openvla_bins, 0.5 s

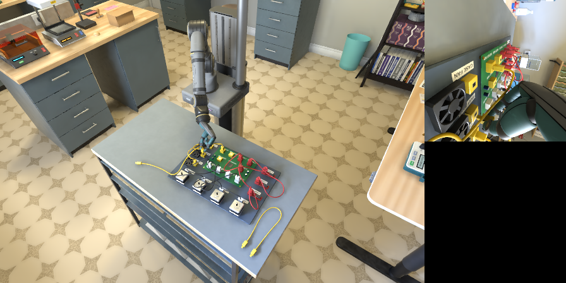R -38 32 1134, -39 92 5, 82 38 -44, 1, tips 11 29 105, 13 48 106, 6 38 53. Base. Camera 1758, -5 -68 -73

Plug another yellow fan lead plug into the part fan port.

129 131 129 133 130 123 0 128 128 128 128 129 128 128 128 129 128 128 128
